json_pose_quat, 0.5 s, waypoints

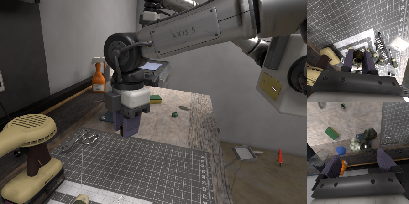R 613 22 379, 0 0 -100, 0 100 0, 94. L 551 477 211, -1 -1 -100, -84 54 0, 26. Camera 430 837 438, 16 -91 -38, -97 -21 9
{"right": {"position": [0.613, 0.022, 0.379], "rotation": [0.000, 0.000, 1.000, -0.001], "gripper": 0.094}, "left": {"position": [0.551, 0.477, 0.211], "rotation": [0.004, 0.481, -0.877, 0.001], "gripper": 0.026}}

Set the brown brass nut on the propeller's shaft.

{"right": {"rotation": [0.000, 0.000, 1.000, 0.000]}, "left": {"position": [0.570, 0.461, 0.210], "rotation": [0.001, 0.529, -0.849, 0.000], "gripper": 0.000}}
